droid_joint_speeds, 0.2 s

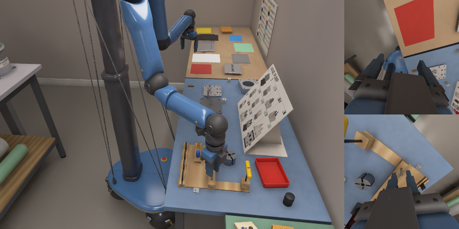R joints 41 11 80 0 -91 0, 400 -495 906, 1 -1 -100, -66 -75 0, 26. L joints 62 -1 112 0 -111 0, 239 516 1002, 0 0 -100, 88 -47 0, 94. Torso joints 845. Base. Camera 344 -1159 1650, -11 80 -59, 99 12 -3

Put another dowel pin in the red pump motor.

[0.00, 0.04, -0.31, 0.00, 0.27, 0.00, 0.72, 0.00, 0.00, 0.00, 0.00, 0.00, 0.00, 0.00, 0.000, 0.000, 0.000, 0.00]
